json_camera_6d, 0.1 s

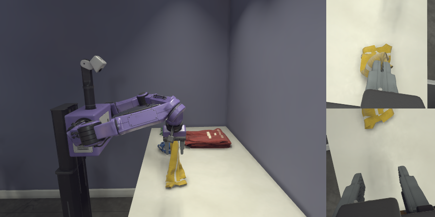R 50 186 946, 4 86 50, 100 -3 -3, 53. L 64 142 1237, 1 85 -53, -100 3 3, 2. Base. Camera 1456, -3 -98 -21
{"right": {"position": [0.050, 0.186, 0.946], "rotation": [0.011, -0.504, 0.863, 0.999, -0.026, -0.028], "gripper": 0.053}, "left": {"position": [0.064, 0.142, 1.237], "rotation": [-0.039, -0.527, -0.849, -0.999, 0.031, 0.026], "gripper": 0.002}, "base": [0.000, 0.000, 0.000]}

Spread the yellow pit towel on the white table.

{"right": {"position": [0.051, 0.192, 0.960], "rotation": [0.013, -0.466, 0.885, 0.999, -0.025, -0.028], "gripper": 0.053}, "left": {"position": [0.065, 0.169, 1.275], "rotation": [-0.034, -0.480, -0.877, -0.999, 0.026, 0.025], "gripper": 0.000}, "base": [0.000, 0.000, 0.000]}
